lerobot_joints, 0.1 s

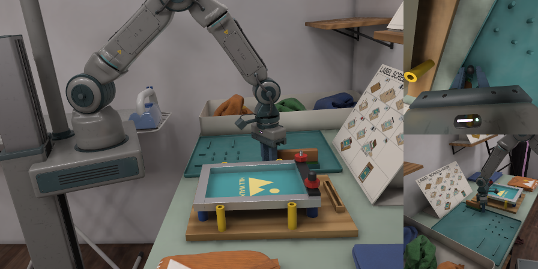R joints 22 45 4 104 -6 30 -26, 537 -168 827, 0 0 -100, -19 98 0, 26. Torso joints 542. Base. Camera 148 -1045 1256, 20 93 -32, 96 -25 -10
{"j1.pos": 22.3, "j2.pos": 45.3, "j3.pos": 3.9, "j4.pos": 104.5, "j5.pos": -5.6, "j6.pos": 30.3, "j7.pos": -25.9, "grip.pos": 24, "t1.pos": 542.2, "forward.pos": 0.0, "left.pos": 0.0, "turn_left.pos": 0.0}

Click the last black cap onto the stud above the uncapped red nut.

{"j1.pos": 22.3, "j2.pos": 45.3, "j3.pos": 3.9, "j4.pos": 104.5, "j5.pos": -5.6, "j6.pos": 30.4, "j7.pos": -25.9, "grip.pos": 0, "t1.pos": 542.2, "forward.pos": 0.0, "left.pos": 0.0, "turn_left.pos": 0.0}
